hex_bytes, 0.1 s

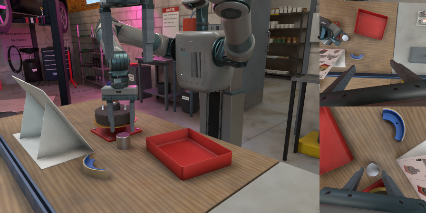R -152 359 940, 0 100 0, -100 0 6, 66. L -83 59 667, 0 100 0, 77 0 -63, 128. Camera 437, -1 28 96, 100 2 0

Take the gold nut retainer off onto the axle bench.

79383073D80280091E7BF800800800800800800000
